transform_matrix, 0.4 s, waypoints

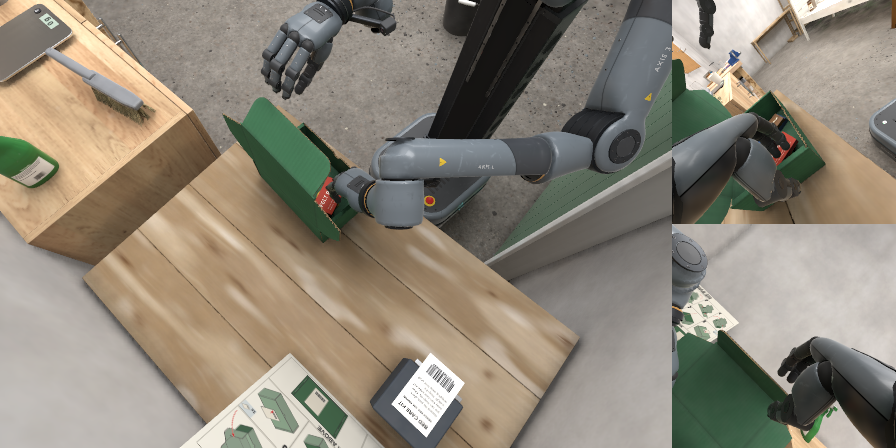R 574 -61 275, 68 7 -73, 70 23 68, 40, tips 17 18 123, 26 74 124, 6 75 124, -15 72 121. L 566 113 77, 0 0 -100, 1 100 0, 44, tips 17 -18 124, 26 -78 125, 6 -77 125, -15 -75 121. Base. Camera 782 319 754, -20 -27 -94, -76 65 -2
right matrix: -0.213 0.701 0.681 0.574 0.971 0.227 0.069 -0.061 -0.106 0.676 -0.729 0.275; gripper: 0.040; thumb: 0.017 0.018 0.123; index: 0.026 0.074 0.124; middle: 0.006 0.075 0.124; ring: -0.015 0.072 0.121
left matrix: -1.000 0.007 -0.004 0.566 0.007 1.000 0.001 0.113 0.004 0.001 -1.000 0.077; gripper: 0.044; thumb: 0.017 -0.018 0.124; index: 0.026 -0.078 0.125; middle: 0.006 -0.077 0.125; ring: -0.015 -0.075 0.121
base: 0.000 0.000 0.000

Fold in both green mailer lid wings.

right matrix: -0.552 0.739 0.385 0.576 0.814 0.579 0.055 -0.116 -0.182 0.344 -0.921 0.280; gripper: 0.049; thumb: 0.017 0.014 0.123; index: 0.026 0.079 0.125; middle: 0.006 0.078 0.125; ring: -0.016 0.080 0.121
left matrix: -0.995 0.073 0.070 0.568 0.073 0.997 -0.005 0.135 -0.070 0.000 -0.998 0.125; gripper: 0.048; thumb: 0.017 -0.015 0.123; index: 0.026 -0.079 0.125; middle: 0.006 -0.079 0.125; ring: -0.015 -0.079 0.121
base: 0.000 0.000 0.001
